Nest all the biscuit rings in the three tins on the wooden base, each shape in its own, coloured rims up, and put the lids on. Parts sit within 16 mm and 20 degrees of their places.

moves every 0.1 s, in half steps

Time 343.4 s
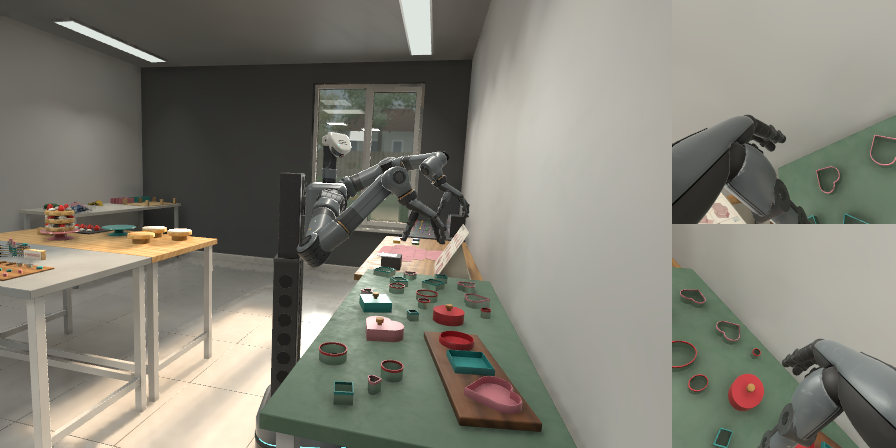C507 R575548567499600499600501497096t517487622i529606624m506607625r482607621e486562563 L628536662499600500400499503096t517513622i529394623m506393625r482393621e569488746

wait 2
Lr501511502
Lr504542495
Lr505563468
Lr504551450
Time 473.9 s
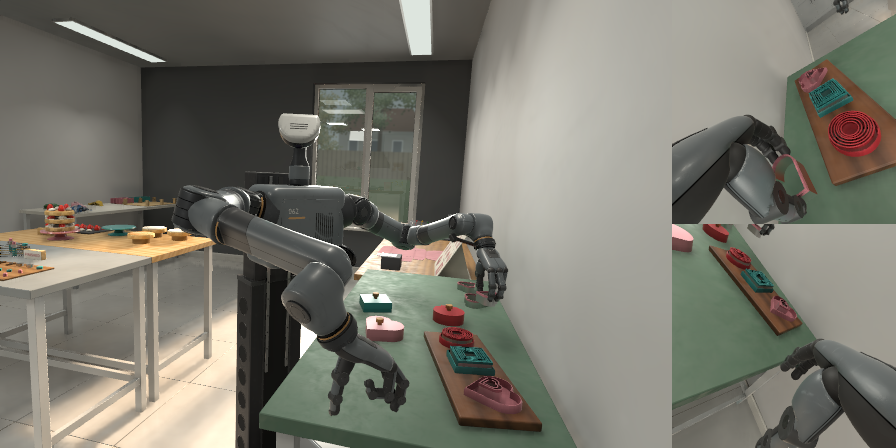C507 R515591397499600500596501529085t517496623i528597625m506597624r487540567e432520444 L617582528500600501481500598053t517489624i527420625m506419625r487459561e572557629

L461494386500482500500
L459498384498482500500
L459498384498480500500
L459500384498480500500
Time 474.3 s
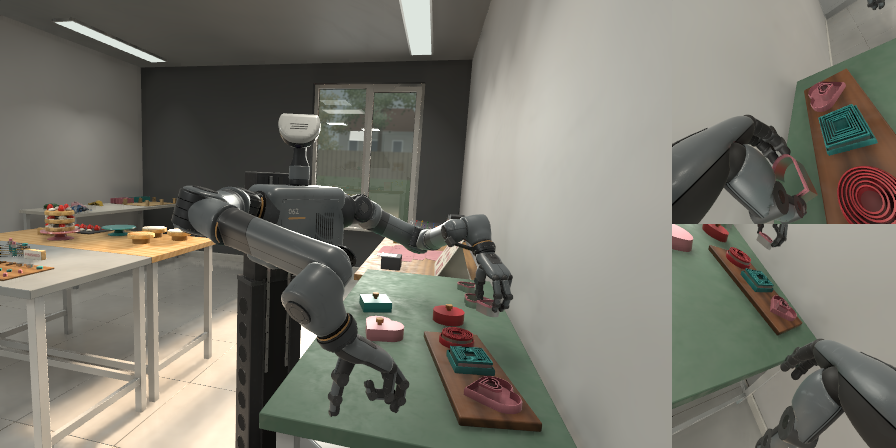C507 R515591396499600500596501529085t517496623i528597625m506597624r487540567e432520444 L609582503500600501467499594053t517489624i527420625m506419625r487459561e582557613

R502500500 L459500382498480500500
L459500382498480500500
R500500500 L459500382498480500500
L457502379498482500500
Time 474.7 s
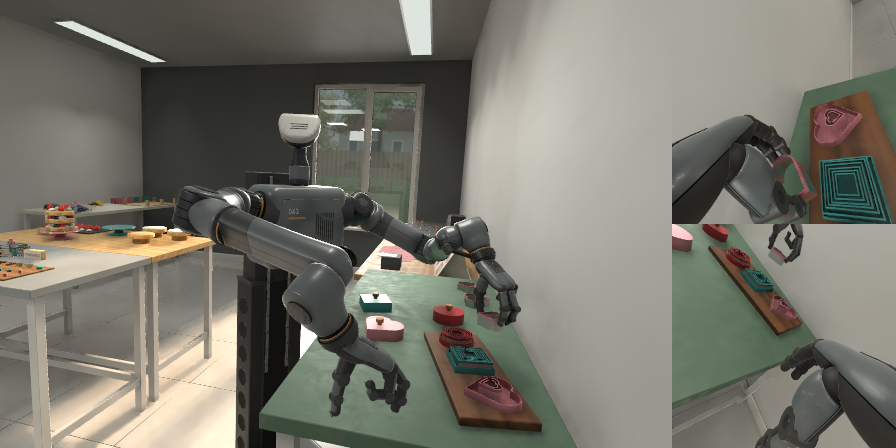C507 R515592396499600500596501529085t517496623i528597625m506597624r487540567e432520444 L601582477500600501453499588053t517489624i527420625m506419625r487459561e585561588

L457500379498482500500
R498500500 L457500381498480500500
L457506383498480498500
L460524392498480498500
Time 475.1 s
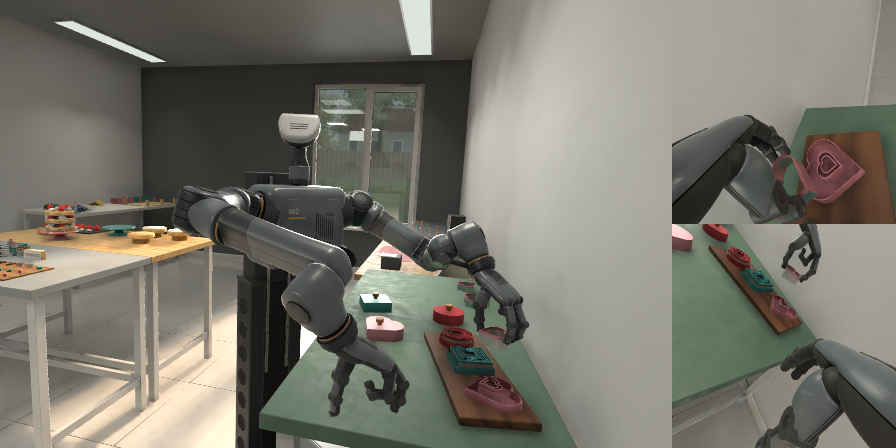C507 R515592396499600500596501529085t517496623i528597625m506597624r487540567e432520444 L592583452501600501441500580053t517489624i527420625m506419625r487459561e581561561

L466544405498482500500
L480556441498488500500
R502498502 L493558477498492500500
L498538498
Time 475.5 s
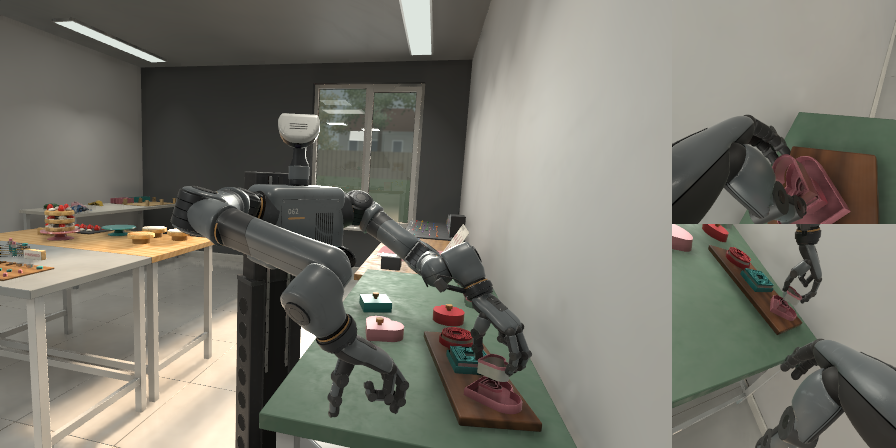C507 R515592396499600500596501529085t517496623i528597625m506597624r487540567e432520444 L589594441500600500434500575053t517489624i527420625m506419625r487459561e573562549

L500514502
hold
hold
L498500498
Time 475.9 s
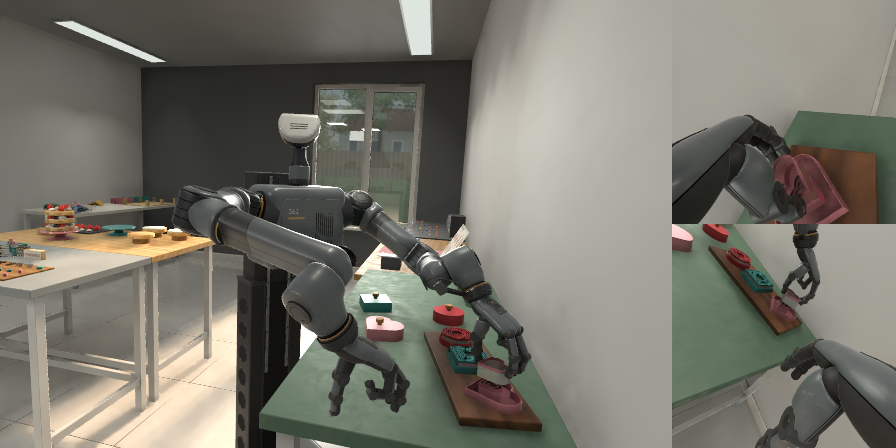C507 R515591396499600500596501529085t517496623i528597625m506597624r487540567e432520444 L589595441501600500434500575053t517489624i527420625m506419625r487459561e573563549

R498500500
L500504502
L497512504
L497520504
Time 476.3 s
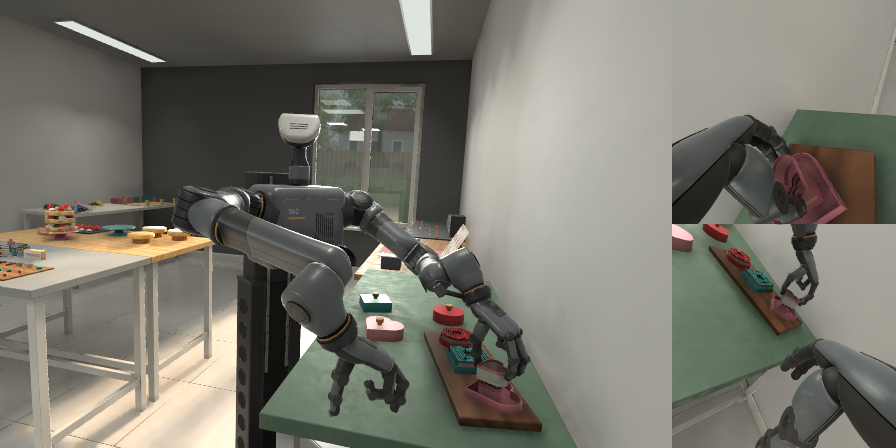C507 R515591396499600500596501529085t517496623i528597625m506597624r487540567e432520444 L588597441500600500434500575053t517489624i527420625m506419625r487459561e573564550

L500524500
L500530500
L500536500502500500500
L500534500
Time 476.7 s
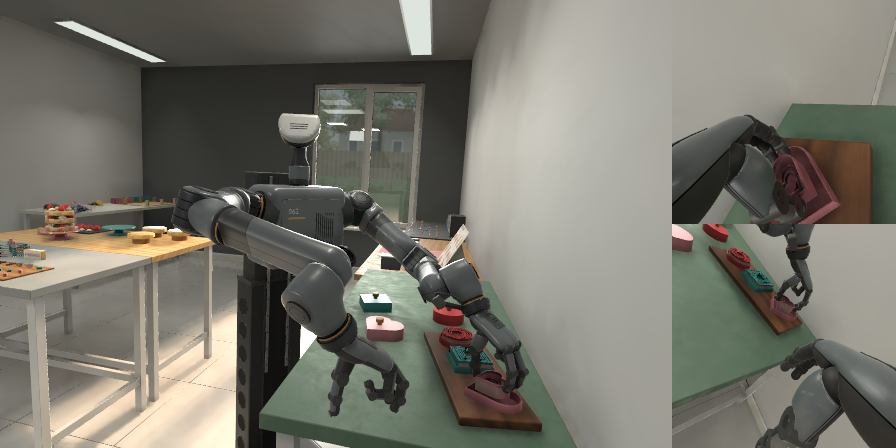C507 R515591396499600500596501529085t517496623i528597625m506597624r487540567e432520444 L588604441500600501434500575053t517489624i527420625m506419625r487459561e571566550

L500524500
L500514502
hold
L500500500
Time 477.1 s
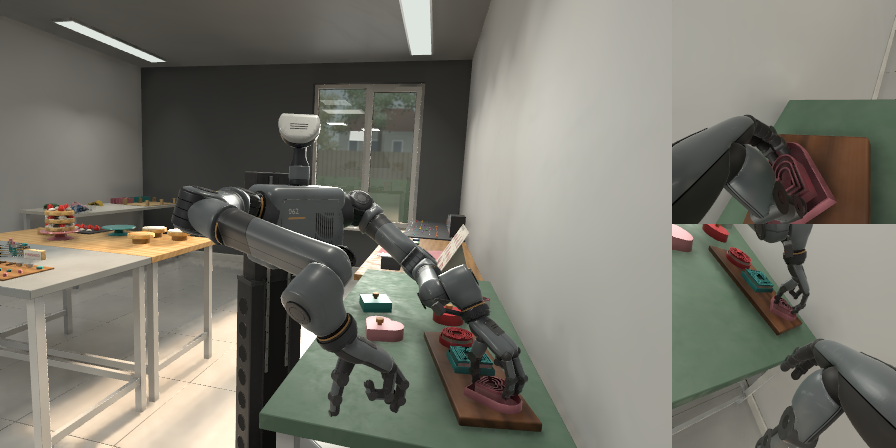C507 R515591396499600500596501529085t517496623i528597625m506597624r487540567e432520444 L588607441500600501434500575053t517489624i527420625m506419625r487459561e571567550

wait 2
Lt500497500i500501500m500501500
Lt501500500i500501500m500501500
Lt500501500i500499500m500499500
L500496500t500502500i500498500m500498500
L500482500t500502500i500497500m500497500
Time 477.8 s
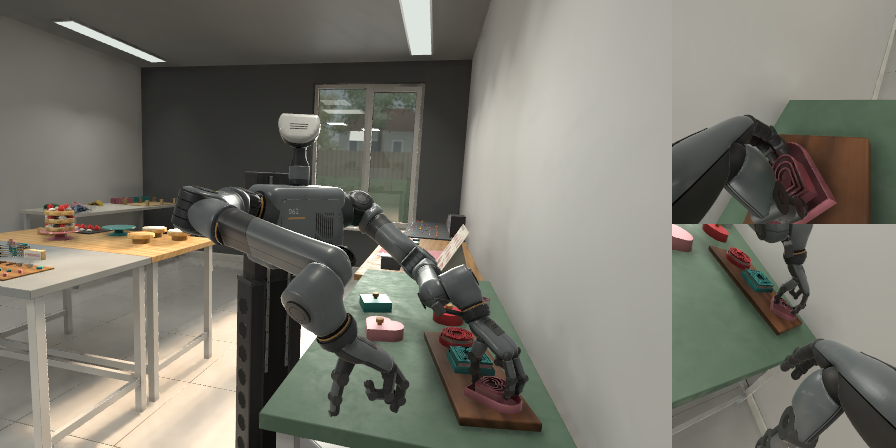C507 R515591396499600500596501529085t517496623i528597625m506597624r487540567e432520444 L588606441500600501434500575056t517491624i527419625m506418625r487459561e570567550

L503466508500498500500t500503500i500497500m500497500
L517460541500490500500t500508500i501491500m500491500r500500502
L536468579500482500500t500513500i501486500m500486500r500501504e534506563
R502498502 L548482607500474500500t499510500r500501504
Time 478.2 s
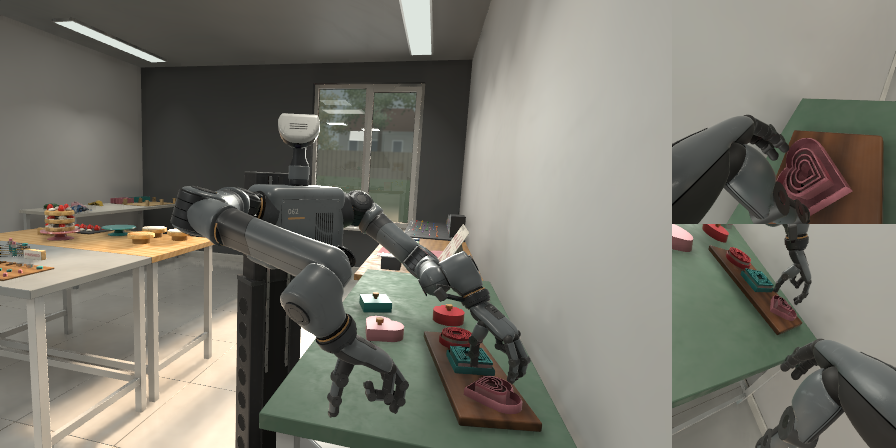C507 R515592396499600500596501529085t517496623i528597625m506597624r487540567e432520444 L592599450501600500429500570074t517499624i528409625m506409625r487459563e575567557

R504498503 L555494618500468500500r500500503
L557500620500466500500r500500502
L555500620500466500500
R496500499 L551500620502466500500e510506592
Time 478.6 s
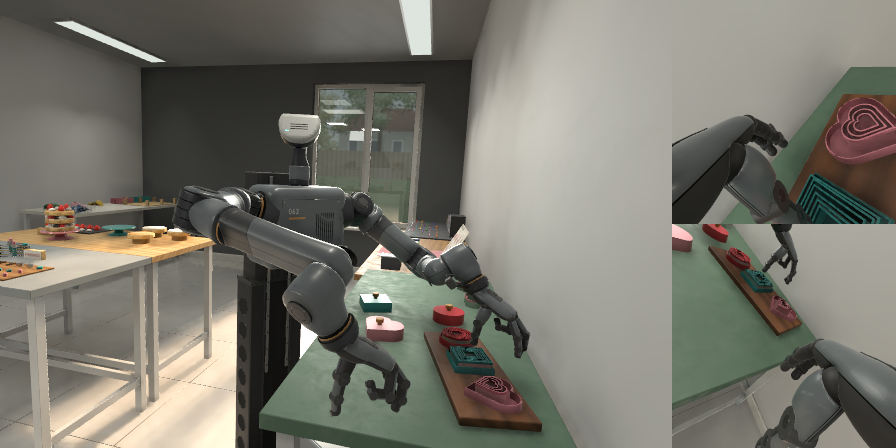C507 R516591396499600500596501529085t517496623i528597625m506597624r487540567e432520444 L604598476501600499414501551085t517504624i528403625m506403625r487460566e578571577

L550502622502466500500e506500590
L548502623502466500500e498500591
L546502625502466500500e492498590
L546500625502466500500e488494589
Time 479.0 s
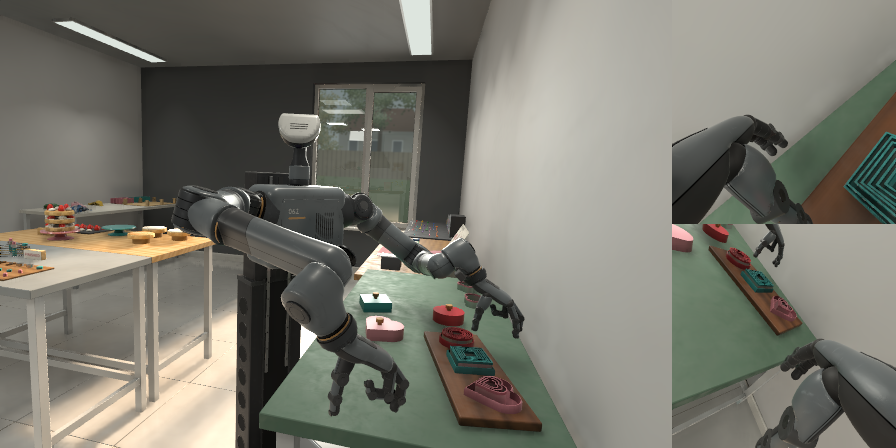C507 R515591397499600500596501529085t517496623i528597625m506597624r487540567e432520444 L614598502501600500404501528085t517504624i528403625m506403625r487460566e578571597

L544500625500466500500e484492587
R500500500 L544502625500464500500e479490584
L544502625502464500500
L542500625502466500500
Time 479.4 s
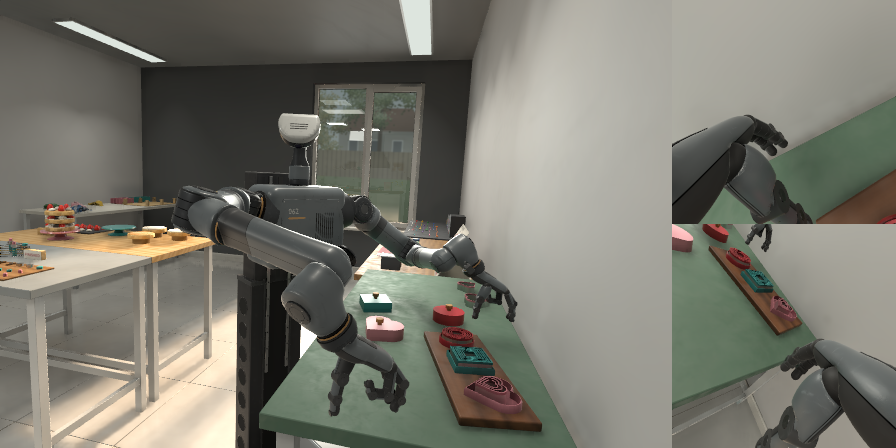C507 R515591396499600500596501529085t517496623i528597625m506597624r487540567e432520444 L623598529501600500400501502085t517504624i528403625m506403625r487460566e573569615

L540500626502466500500
L538500628502466500500
L536502628500464500500
L534502628500464500500e458492555
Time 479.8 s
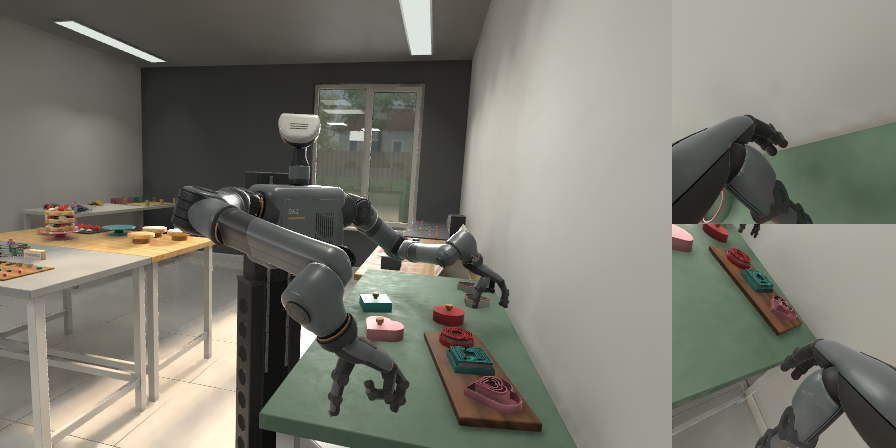C507 R515591396499600500596501529085t517496623i528597625m506597624r487540567e432520444 L631597556501600500403501476085t517504624i528403625m506403625r487460566e565568630

L534502628502466500500e459492549
L534502628502466500500e460494541
L534502628500466500500e463496535
L531500629500466500500e466498528
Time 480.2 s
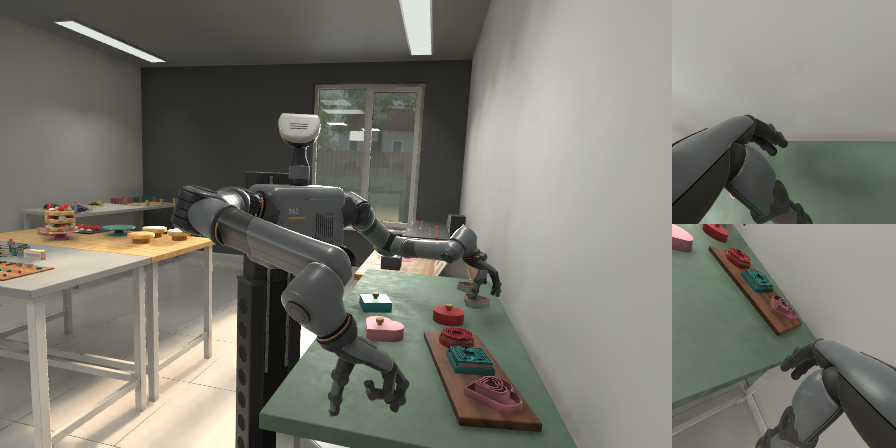C507 R515591396499600500596501529085t517496623i528597625m506597624r487540567e432520444 L638598584501600499412500453085t517504624i528403625m506403625r487460566e556566639

L529500629502466500500e471498522
L527500629502464500500e475496519
L525502628502464500500e480496515
L525502628502466500500e484494514
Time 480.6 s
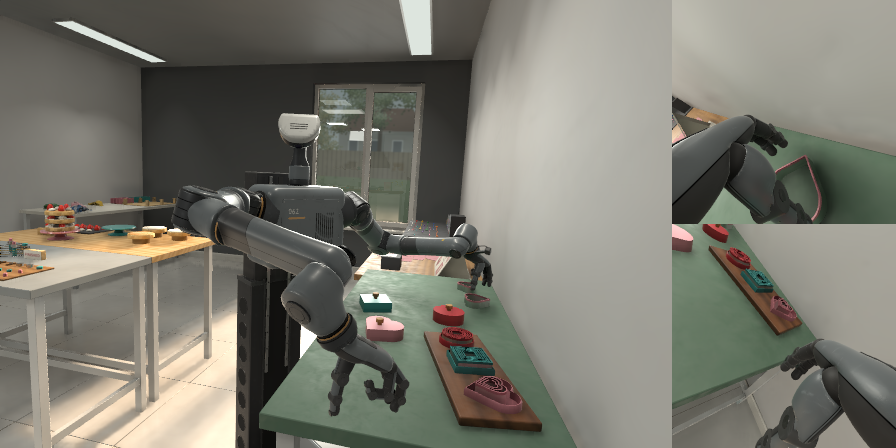C507 R515591396499600500596501529085t517496623i528597625m506597624r487540567e432520444 L644597612500600500427500431085t517504624i528403625m506403625r487460566e550566644

L523500628500466500500e489494511
L524500626500466498500e495492507
L523502628502466498500e503488506
L524502626502466500500
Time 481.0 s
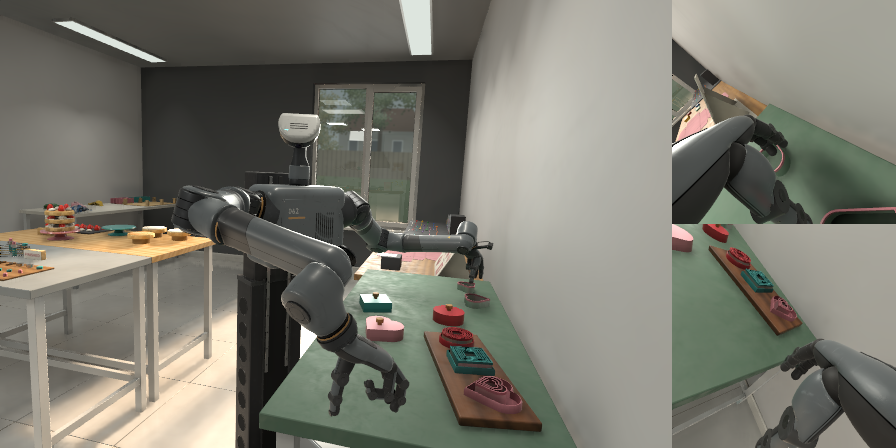C507 R515591397499600500596501529085t517496623i528597625m506597624r487540567e432520444 L649598640501600500447500415085t517504624i528403625m506403625r487460566e549564645

L522508620500468500500
L516522591502476498500
L510534558502486498500
L505526527502494500500
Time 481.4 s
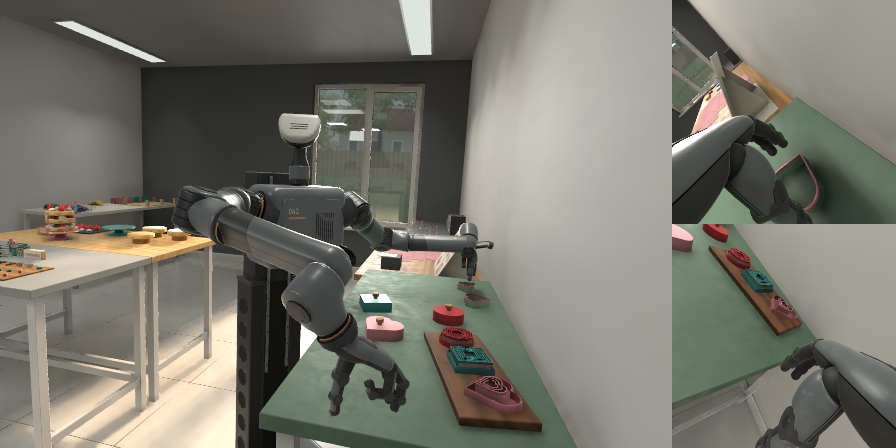C507 R515591397499600500596501529085t517496623i528597625m506597624r487540567e432520444 L652602661500600500464500407085t517504624i528403625m506403625r487460566e552563644

hold
hold
hold
L499504496500498500500
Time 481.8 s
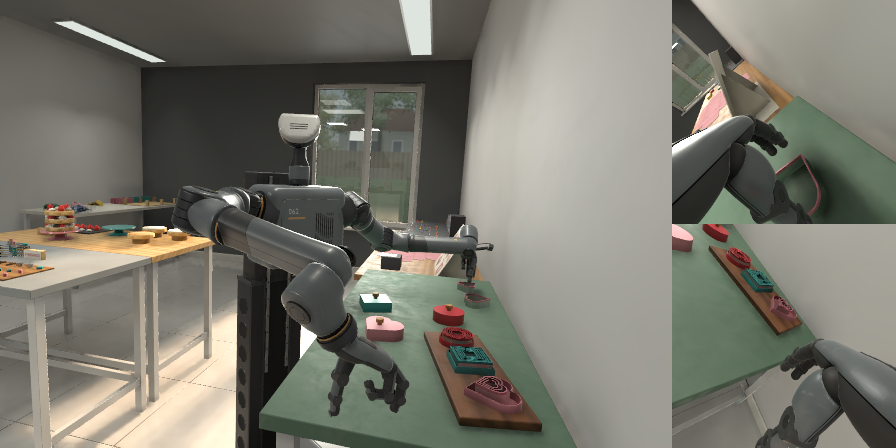C507 R515591396499600500596501529085t517496623i528597625m506597624r487540567e432520444 L652603661500600500464501407085t517504624i528403625m506403625r487460566e552563644

L497508492
L497514494500498500500
L498518498
L500524500
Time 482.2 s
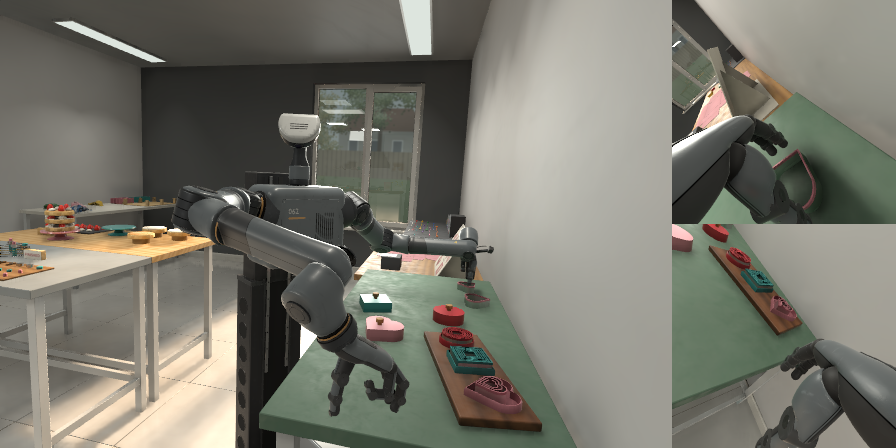C507 R515591396499600500596501529085t517496623i528597625m506597624r487540567e432520444 L652606660500600501466501406085t517504624i528403625m506403625r487460566e552564643

L502528500
L500522500
L500514500
L500508500
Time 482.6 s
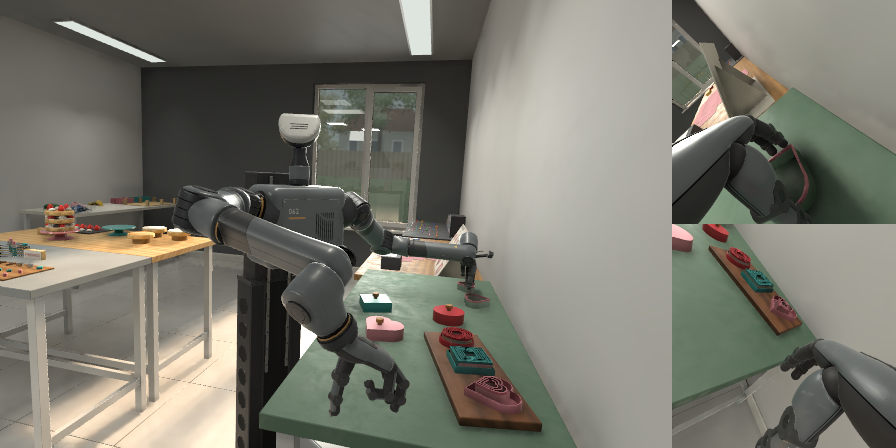C507 R515591397499600500596501529085t517496623i528597625m506597624r487540567e432520444 L652611660500600500466500406085t517504624i528403625m506403625r487460566e552566642

hold
hold
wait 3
L498498502
hold
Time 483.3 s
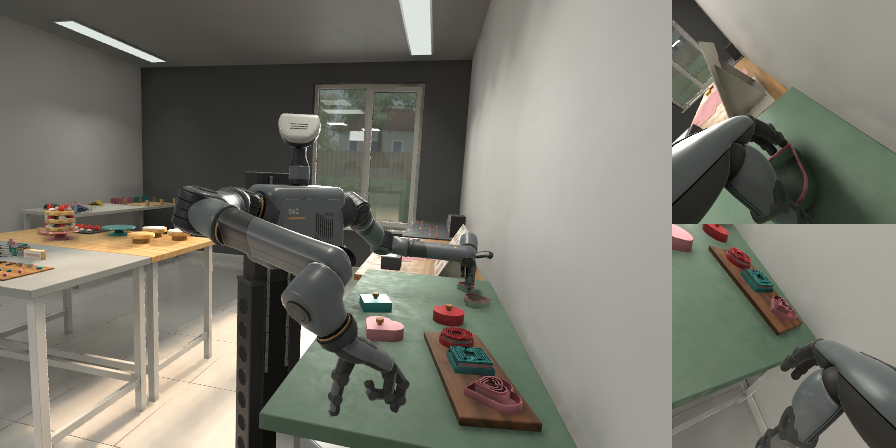C507 R515591396499600500596501529085t517496623i528597625m506597624r487540567e432520444 L652611661500600500466501406085t517504624i528403625m506403625r487460566e552566642

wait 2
Lt500496500i500504500m500504500
hold
Lt500496500i500504500m500504500
Lt500497500i500504500m500504500
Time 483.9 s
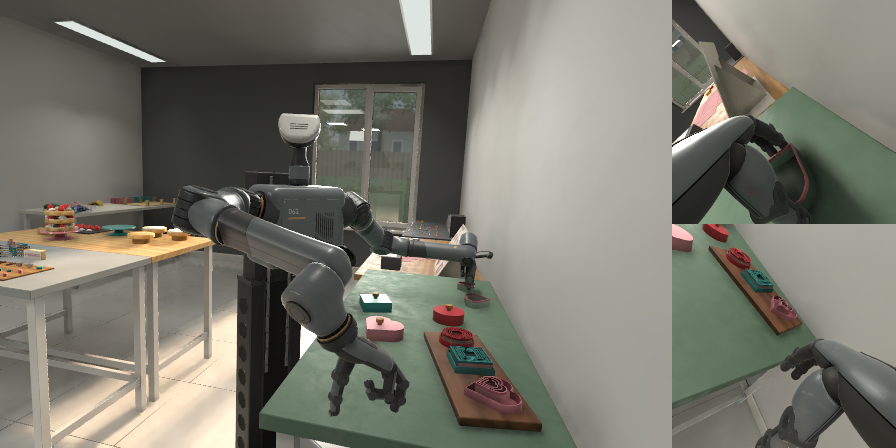C507 R515591396499600500596501529085t517496623i528597625m506597624r487540567e432520444 L652611661500600500466500406076t517500624i528407625m506407625r487460566e552566643

Lt500497500i500504500m500504500
Lt500497500
Li500501500
L500496500t500490500i500504500m500504499r500500498e499494504
L500480500t501482500i499508500m500509499r500500497e499488508
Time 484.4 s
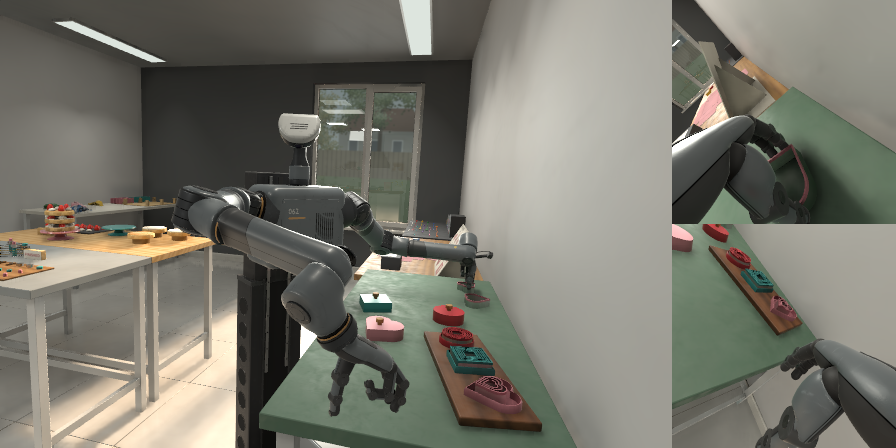C507 R515591396499600500596501529085t517496623i528597625m506597624r487540567e432520444 L652611661500600500466500406071t517497624i527410625m506410625r487460566e552566643

L499458496500504500500t501480500i499510500m500510499
L497432477500516500500i499511500m500511499r500500497
L492418455500530500500t501484500i499509500m500509499r500500497
L488438420500546500500t501486500i499508500m500508499r500500497
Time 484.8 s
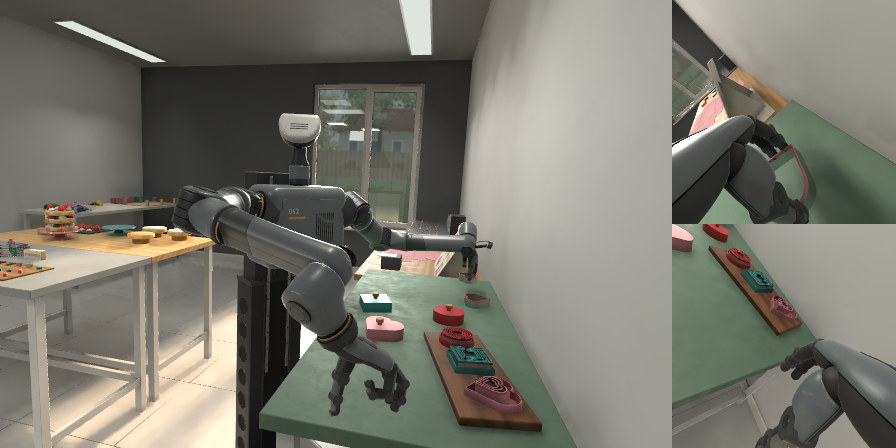C507 R515591397499600500596501529085t517496623i528597625m506597624r487540567e432520444 L651598656501600500455501411068t517496624i527411625m506411625r487460562e550562646

L484468389500556500500t501487500i500507500r500500497e474496517
L484488375500560500500t501488500i500506500m500507499e478498513
L483498371500560500500t501489500m500506499r500499497e485500508
L483502369500560500500t501490500i500505500m500505500e494500503
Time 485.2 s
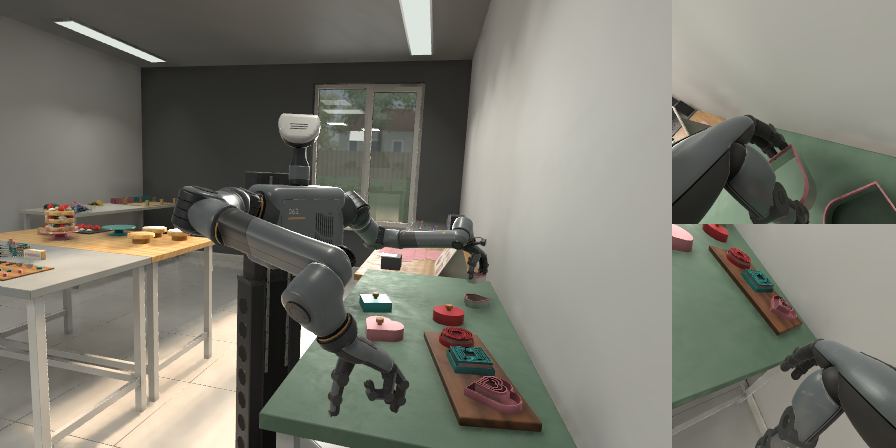C507 R515592396499600500596501529085t517496623i528597625m506597624r487540567e432520444 L648593630501600501421501439069t517497624i527412625m506411624r487459559e545562649

L483502371500560502500i500504500e502498500
L483502371500560502500t501491500m500504500r500499499e510496497
L481502370498560500500t500493500i500503500e515494496
L479502370498560500500t500494500r500499500
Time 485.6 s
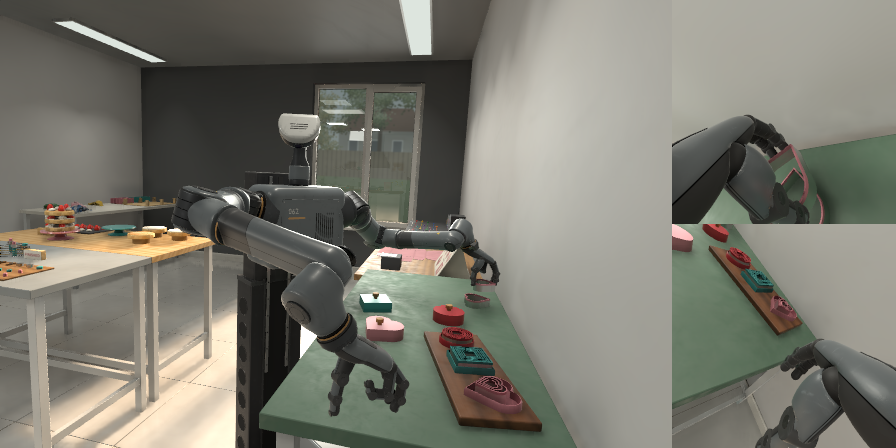C507 R515591396499600500596501529085t517496623i528597625m506597624r487540567e432520444 L644594602501600501402501479070t517497624i527411625m506411625r487458557e547561649

L477500370500560500500t500495501m500503500r500500501
L473500371500560500500t500496501i500502501m500502500r500500502
L470500373498560500500t500497500i500501500r500501503
L471500371498560502500t501494500i500502500
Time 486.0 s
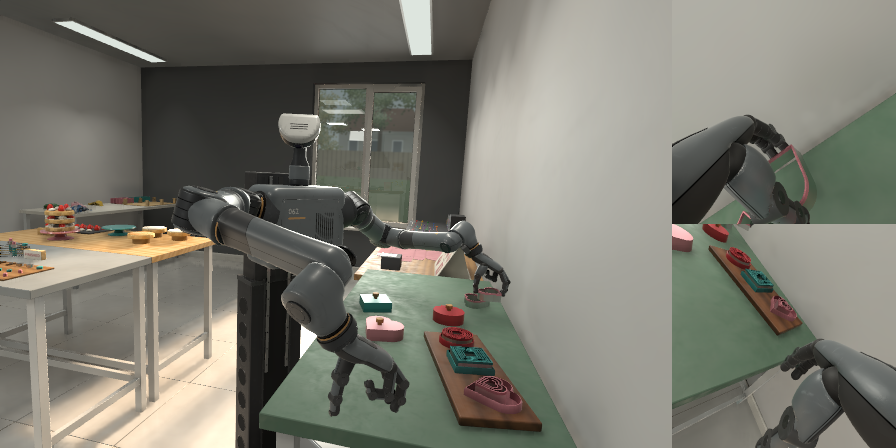C507 R515591396499600500596501529085t517496623i528597625m506597624r487540567e432520444 L638594574501600501403501524071t517498624i527411625m506411625r487458559e553559646

L471500371500560502500t501489500i500505500m500505499e554478473
L470500373500560500500t501485500i500507500m500507499r500499499
L468502375498560500500t500488500i500506500m500506499r500499498
L466500374498562500500t500492501i500504501m500504500r500499498
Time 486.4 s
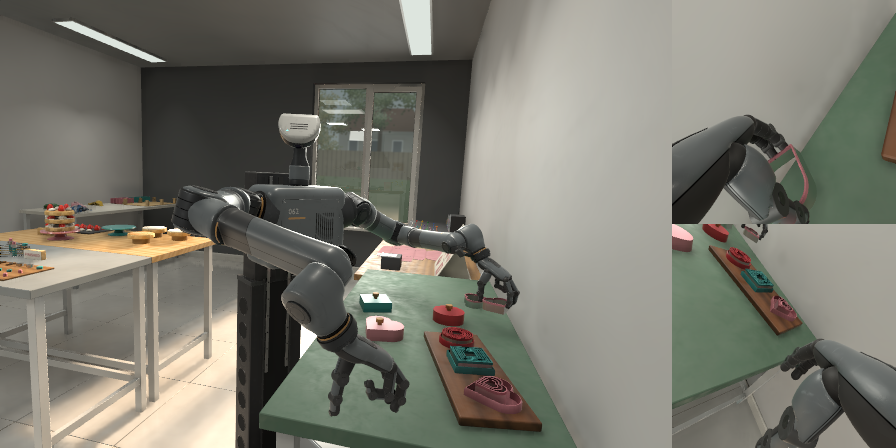C507 R515591396499600500596501529085t517496623i528597625m506597624r487540567e432520444 L632594546501600501424500564069t517497623i527412625m506411624r487458559e566555638

L462500374498560500500t500494500i500503500m500503500
L458500375498560500500t501495500i500502500m500502500
L456500377500560500500t501493500i500503500m500503500r500501501
L458498377500560500500
